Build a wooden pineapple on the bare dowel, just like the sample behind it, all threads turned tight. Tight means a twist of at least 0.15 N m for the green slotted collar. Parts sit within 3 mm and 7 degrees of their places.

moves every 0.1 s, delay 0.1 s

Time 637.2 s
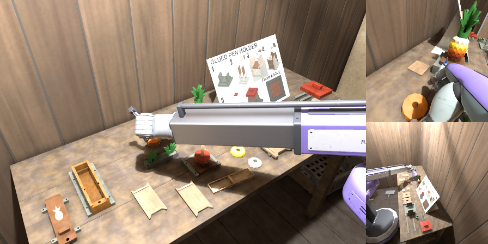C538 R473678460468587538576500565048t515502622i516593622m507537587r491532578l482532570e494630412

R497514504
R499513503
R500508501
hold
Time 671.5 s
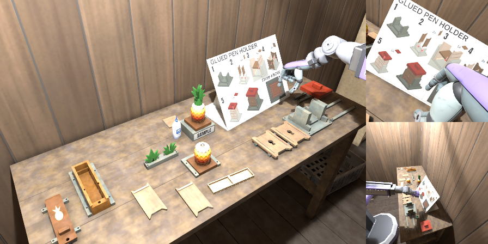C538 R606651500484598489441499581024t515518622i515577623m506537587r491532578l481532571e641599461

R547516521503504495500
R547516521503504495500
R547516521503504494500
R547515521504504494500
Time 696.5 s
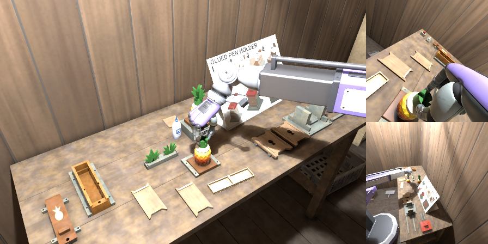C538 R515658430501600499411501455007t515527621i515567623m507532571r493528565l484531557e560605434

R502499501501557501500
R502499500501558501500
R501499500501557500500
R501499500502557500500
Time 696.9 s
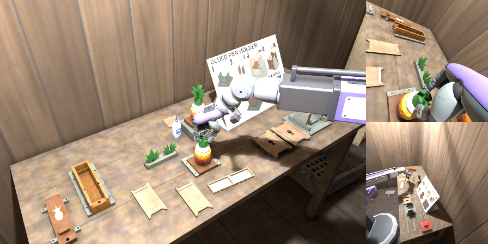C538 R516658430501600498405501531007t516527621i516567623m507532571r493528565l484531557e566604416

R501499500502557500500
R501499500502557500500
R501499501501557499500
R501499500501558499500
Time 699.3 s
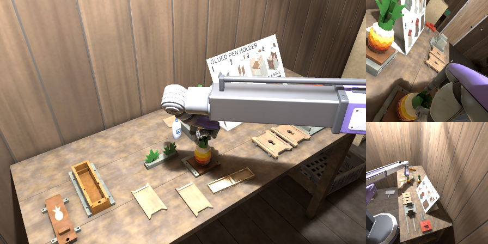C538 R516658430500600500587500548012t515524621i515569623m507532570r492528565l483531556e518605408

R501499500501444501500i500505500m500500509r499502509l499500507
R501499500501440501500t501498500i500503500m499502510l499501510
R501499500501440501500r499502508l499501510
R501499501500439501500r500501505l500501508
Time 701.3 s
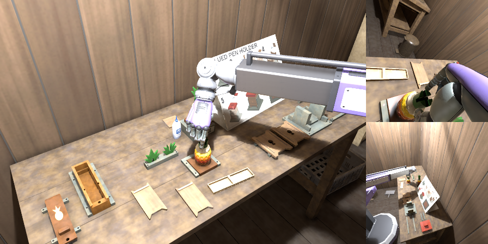C538 R516658429499600501480501402022t515519621i515576623m506536586r491532578l482532570e543605444

R501498500499449499500
R501498499499472498500
R501498499500490499500
hold
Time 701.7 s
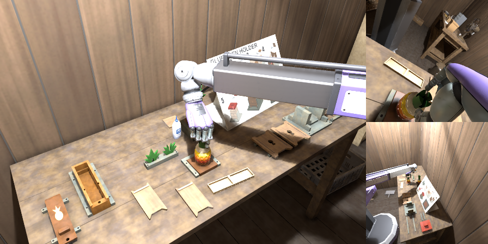C538 R516658429500600500536500407022t515519621i515576623m506536586r491532578l482532570e526605443

hold
hold
Rt500504500i500496500
Rt500507500i500493500
Rt500504500i500494500
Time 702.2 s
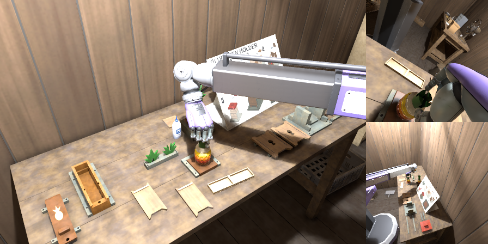C538 R516658429500600500536500407021t515520621i515575623m506536586r491532578l482532570e525605443

Rt500504500m500500499r500499499l501500500
Rt500498500i500501500m500501500r500499500l500500501
Rt500502500i500498500r500499500
Rt500503501i500497500
Rr500501500
Rt499504500i499501500
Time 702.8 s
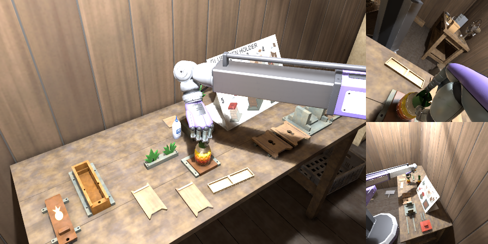C538 R516658429500600500536500407013t516525622i515569623m506537586r491531578l481532570e525605443

Rt500505498i500495499m500499499r500500498l501500500
Rt501510497i501489498m500498496r500499496l501499497
Rt502514496i503483497l502499496
Rt502513496i502485497m500498496r500499496
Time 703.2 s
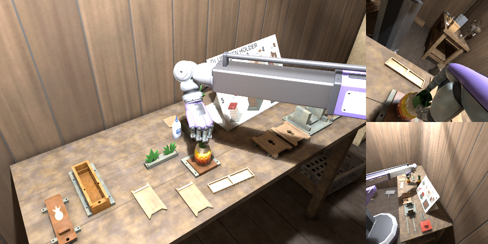C538 R516658429500600500536500407010t515527622i515568623m506536584r492531577l482532569e525605443

Rt502514496i502485497m500498496r500499496l502500496
Rm500498496r500499496l502500496
Rm500499496r500499496
Rt502515495m500499496r500499496l501499496
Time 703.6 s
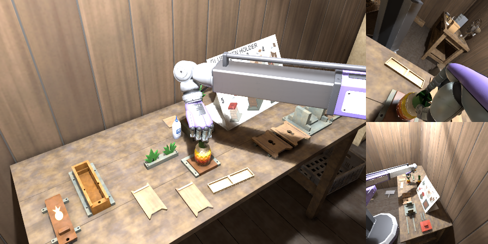C538 R516658429500600500536500407008t515527622i515567623m506533580r492530573l484531564e525605443

R501499500500510500500m500499496r500499496l500499496
R501499500500531500500m500499496r500499496
R501499500500548500500m500499496r500499496l500500497
R501499500500556500500t502514496m500499496r500499496
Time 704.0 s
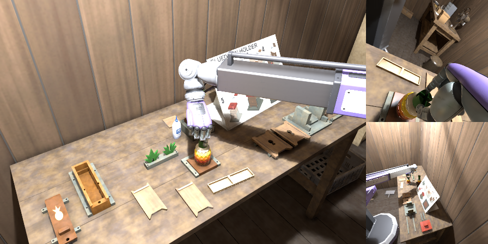C538 R515658430501600500512500401007t515528622i515567623m507532575r492529569l483530559e529605444

R501499501500558500500
R501499500500557501500m500500497r500500497l500501499
R501499500500558501500
R501499500501558501500
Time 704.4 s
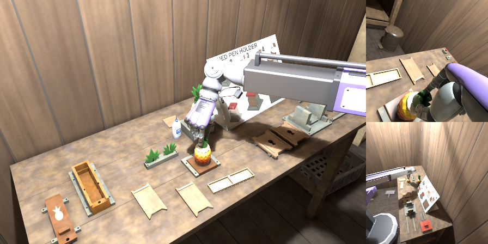C538 R515658430501600500438501421007t516528622i515567623m507532572r492528566l483531557e548605443

R501499501501558501500
R502499501501557501500t501514496m500500499r500501498
R502499500501557501500
R502499500501557501500
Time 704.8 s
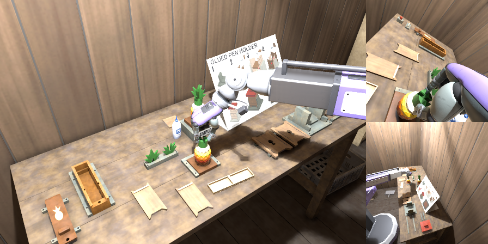C538 R515658430501600499401501488007t516528622i515567623m507532570r492528564l483531556e563605428

R501499500502557501500
R501499500502557500500
R501500500502557500500
R501499501502558500500
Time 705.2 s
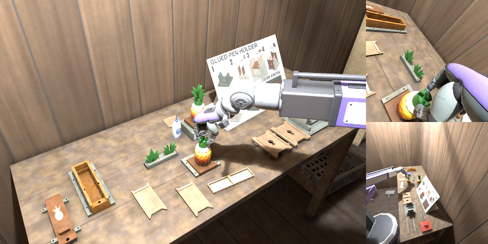C538 R516658430500600498421501562007t516527622i515567623m507532570r492529564l483531556e565604410

R501499501502558500500
R501499501501558500500
R501500501501557499500
R501500500501557499500
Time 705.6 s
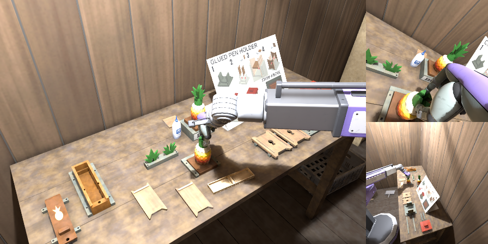C538 R516658430499600499488501599007t516527622i515566623m507532570r492529564l483531556e551605399

R500500500501558499500
R501499500500558499500
R501499500500558498500
R501500500499558498500
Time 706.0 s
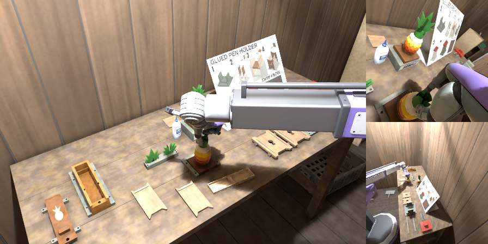C538 R516658430498600500562501578007t516527622i515566623m507532570r492529564l483531556e530605399

R501499500500547498500
R501499500500527499500
hold
hold
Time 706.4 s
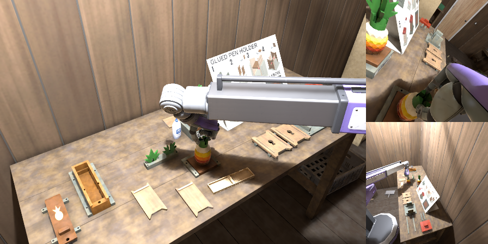C538 R516658430499600501593500536007t515527622i515566623m507532570r492529564l483531556e517605409

hold
Rt501508498i501492499
R501499500500498500500t500501500i500499500r500500499
R501499500500497500500t500499500i500501500r500500499
R501500500500496500500r499500500
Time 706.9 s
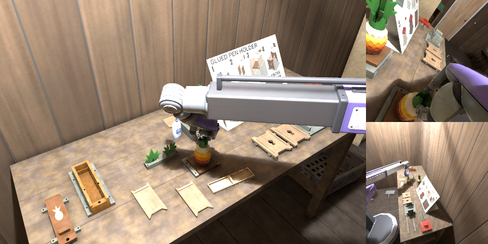C538 R516658430500600501593500538009t515526622i515567623m507532570r492529564l483531556e516605410

R501499500500492500500t500500499i500501500r499500500
R501499501500484500500t500500499i500501500r500501500
R501499501500467500500t500496500i500505500r501500500
R501499500500452500500t500493500i500508500m500501507r500501504l500499505
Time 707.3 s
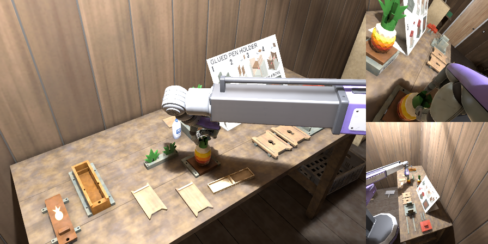C538 R516658430500600500585500552011t515524622i515569623m507532570r492529565l483531557e518605407

R502499500500442500500t500493500r499501506l500499507
R501499500500439501500t500496500i500504500m500503512l500500506
R501499500501439501500t500499500l500501509
R501498500501440501500t500501500r500501503
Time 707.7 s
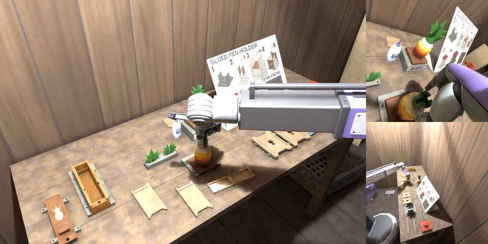C538 R516659430500600499523501597023t515517622i515576623m507534580r492530571l482531563e535605398

R501498500500440501500m500501503r500501503
R501498500500440501500m499501503r500501503l500502504
R501499500500440502500t500501500r500501503l500501502
R501499500499442502500m500501503l500501502
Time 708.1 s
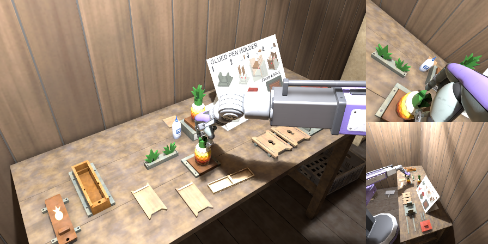C538 R516658430502600499453501588022t515518622i515576623m507535584r492531575l482531568e556605401

R501498501499443502500
R500498501499443502500r500499501
R500498501499441502500
R500498501499440501500
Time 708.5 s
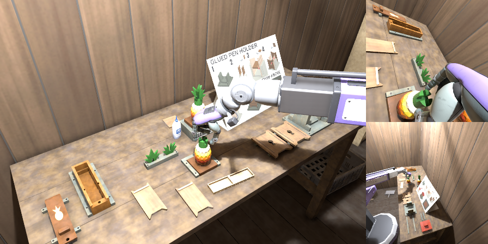C538 R516659430502600500402502520022t515519622i515576623m507536587r492532577l481532570e566605415

R500498500498440501500
R500498500498439501500
R501498500498439501500
R501498500498439500500
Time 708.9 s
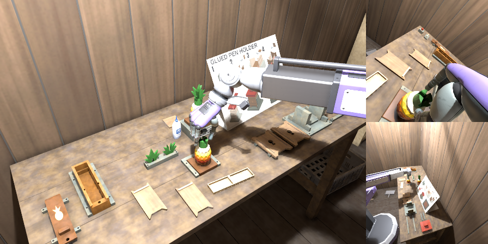C538 R516659430501600501419501441022t515519622i515576623m507536587r492531578l482532570e559605434

R501498500498440499500
R501498500499439499500
R501498500499439499500
R501498500499440499500
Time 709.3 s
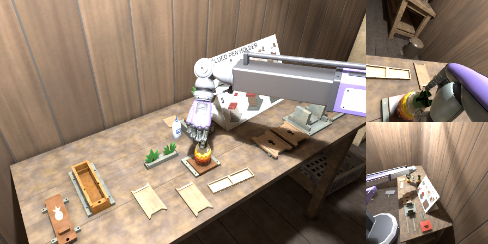C538 R516659430500600501488501401022t515519622i515576623m507536587r492531578l482532570e540605445

R501498500499457499500
hold
R501498500500495499500
hold
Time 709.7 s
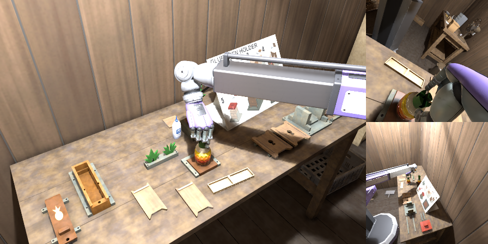C538 R516658430500600500536500407022t515519622i515576623m507536587r492531578l482532570e526605443

R501499500500500499500
R501499500t500502500i500492499
Rt500505500i500490499
Rt500509500
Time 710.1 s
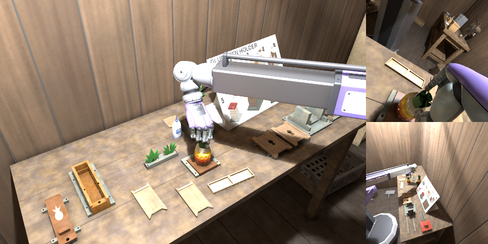C538 R516658430501600500536500407020t515520622i515572623m507536587r492531578l482532570e525606443

Rt500509500i500498500
Rt500500499i500501500
Rt500504498i501493499m500499497r500500497l501500498
Rt501511496i502486497m500498496r500499496l502499496
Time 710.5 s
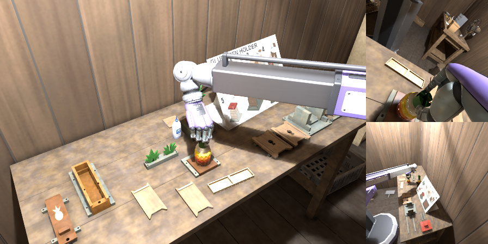C538 R516658430501600500536500407013t515525622i515569623m507536587r492531578l482532570e525605443

Rt501514496i502484497m500498496r500499496
Rt502515496i502484497m500498496r500499496l502500496
Rm500498496r500499496l502500496
Rt502515496m500498496r500499496
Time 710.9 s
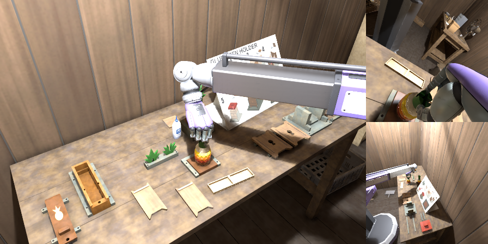C538 R516658430501600500536500407008t515527621i515566623m507534582r492530573l483531565e525606443

Ri502484496m500499496r500499496l501499496
Rm500499496r500499496l500499496
Rm500499496r500499496
Rm500499496r500499496l500500497
R501499499500502500500m500499496r500500496
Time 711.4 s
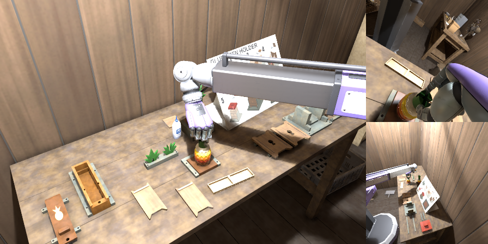C538 R516658430501600500536500407007t515527621i515566623m507532576r492528568l483530559e525605443

R501499499500517500500
R501499500500537500500m500500497r499500497l500501499
R501499500500551501500
R501499500500556501500
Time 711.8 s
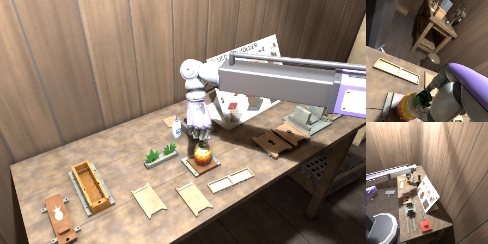C538 R516658429501600500505500400007t515527621i515566623m507532572r492528565l483531557e530605445

R501499500500557501500m500501498r500501498
R500499500500556501500
R501499500500555501500
R501499501500556501500
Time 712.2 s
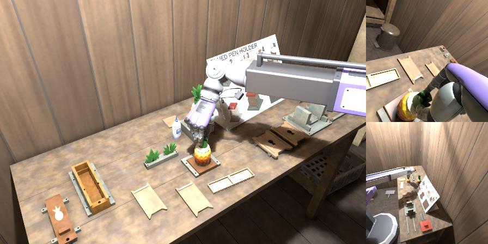C538 R515658429501600500442501418007t515527621i515566623m507532570r492529564l483531556e550605442

R501499501501556501500
R501499501501555501500
R501499500501556501500
R502499501501556501500
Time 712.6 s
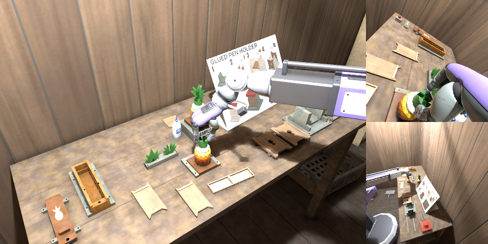C538 R515658430501600499400501490008t515527621i515566623m507533570r492529564l483531556e564605428

R502500500501555501500
R501499500501554501500
R500499501502539501500
R500499501502519500500t505515495
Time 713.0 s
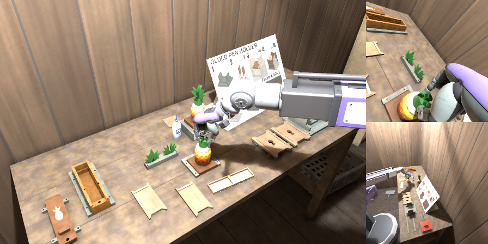C538 R515658430500600498419501559008t512527621i516566623m507533570r492529564l483531556e565605411

hold
Rt508516495i502486497
hold
Rt509524492i503479494m500500501l501500501
Rt509532486i504469488
Rt510533485
Rt510534485i504467487m500500499
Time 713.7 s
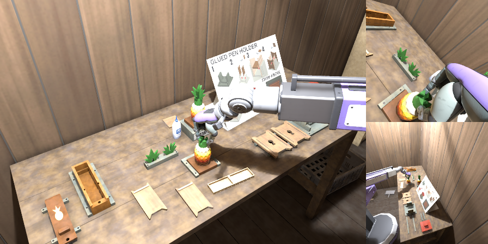C538 R515658430500600500425500566006t512527621i517565623m507533571r492529564l483531556e563605407

R501499500500506500500m500500499
R502500500500520500500
R502500500500532500500t511534484
R501500500500537500500
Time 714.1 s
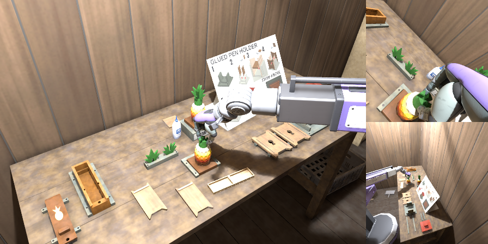C538 R515658430500600499436500577006t511527621i517565623m507533570r492529564l483531556e561605405

R501499501501533500500
R501499501501520500500t514534484
hold
hold
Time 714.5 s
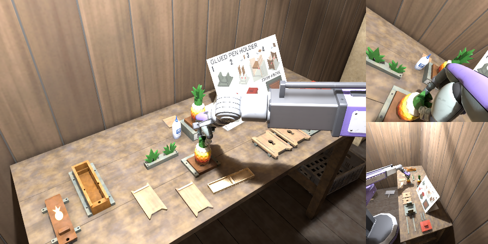C538 R515658430499600500467500594006t509527621i517564623m507533570r492529564l483531556e553605399

Rt514530488i503472490
R502500501500502500500t507513496i501488497
Rt500499500i499500500r500500499l499500500
Ri499500500r500499500l500499500
R501500500i499500500r499500500l501500500
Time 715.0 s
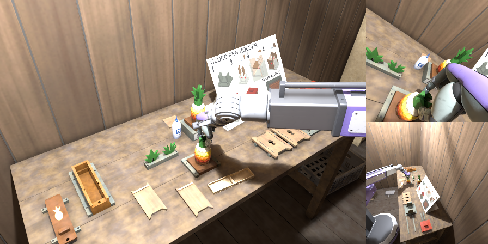C538 R516658430499600500468500595009t509526621i518566623m507533570r492529564l482531556e553605399

Rt501500500i500500499r500501500l501500500
Rt501499500i500501500r500501500
R501499500t502494500i500506500m500500504r500500503l500500502
Rt505491500i499511500m500501510r500500503l500499506
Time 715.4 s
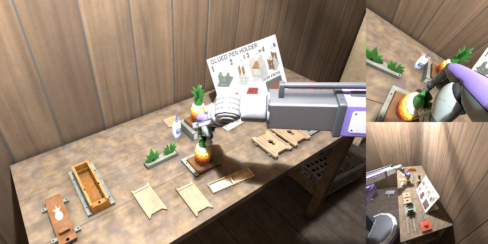C538 R516658430499600500468500595011t509524621i517568623m507533570r492529565l483531556e553605399

Rt505494501m499501511r500499507l500500506
Ri498505500m499502511r499502508l500501510
Ri499500500m499503508r499502507
Rt501501500m500501503r499502505
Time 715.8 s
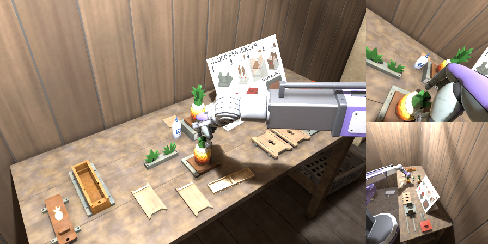C538 R516658430499600500468500595024t514517622i516578623m506534582r492530573l483531564e553605399

Rm500501503r500501503
Rm500501502l500501502
Rr500500501l500501502
Rr500500501l500501502
Rl500500502
R501494500t500502500i499497500l500500502
R501483500t500506500i499494500
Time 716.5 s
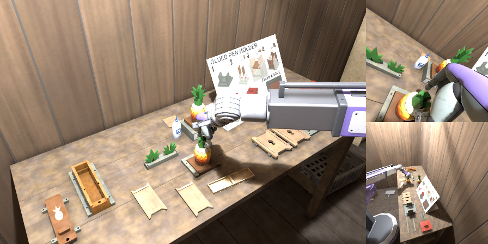C538 R516658430499600500468500595024t515518622i516577623m506536587r491531578l482532569e553605399

R498475502499499501500t501509500i500491500
R491477507498496504500t500510500i500495500
R482490514496493508500t500504500i500494500
R474509519494491512500t500503500
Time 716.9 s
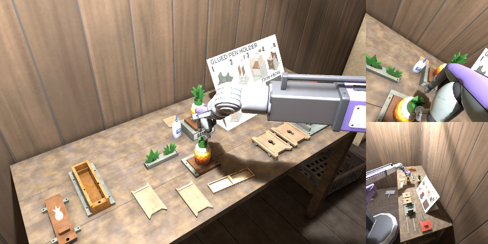C538 R514651431497600499466500594012t515525622i515569623m506536587r491531579l482532570e553599401

R470523523493489514500t501506498i501490499m500500499r500500499
R468529524493489515500t500499500i500499500m500501500
R471527522493490515500t500501500
R477521518494492512500m500500501
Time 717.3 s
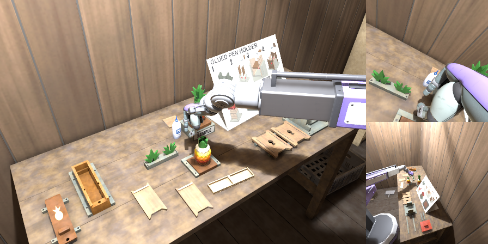C538 R502658439482598489453501588004t515530621i516562622m506536586r491531578l482532570e551606413

R485514513496494509500
hold
hold
hold
